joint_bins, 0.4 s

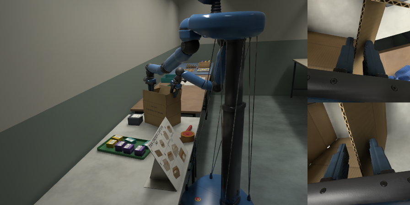R joints -32 2 118 -11 -101 -59, 452 -28 292, 36 1 -93, -93 4 -36, 39. L joints -19 55 34 0 -90 -70, 682 9 297, 0 1 -100, 100 1 0, 20. Torso joints 831. Base. Camera -817 1428 850, 69 -66 -30, -71 -71 -7

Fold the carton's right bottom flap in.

118 106 123 102 184 173 98 128 131 121 128 132 128 1 128 128 128 128
